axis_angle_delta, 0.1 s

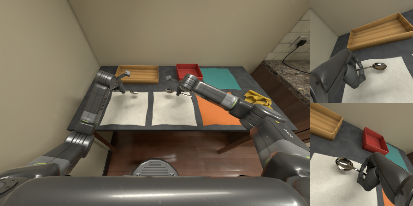R 559 -160 62, 5 11 -99, 95 -32 1, 0, tips 18 36 106, 19 51 108, 7 44 66, -10 41 58, -22 41 53. L 558 209 84, 5 -21 -98, -94 -35 3, 0, tips 17 -35 106, 19 -53 108, 6 -45 63, -10 -43 56, -22 -42 51. Base. Head 0 53. Camera 69 0 592, 60 0 -80, 0 -100 0

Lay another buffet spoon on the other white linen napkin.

right position: -0.6 1.2 -1.0; rotation: 0.08 0.01 1.00 6.0; gripper: 0.0; thumb: 0.1 0.4 -0.2; index: 0.0 -0.3 -0.2; middle: 0.0 0.0 0.1; ring: 0.0 0.0 0.0; little: 0.0 0.0 0.0
left position: -0.5 -0.6 -0.6; rotation: -0.17 -0.08 -0.98 5.8; thumb: -0.1 -0.4 -0.2; index: 0.1 0.5 -0.3; middle: 0.0 0.0 0.0; ring: 0.0 0.0 0.1; little: 0.0 0.0 0.0
base: 0.0 0.0 0.0
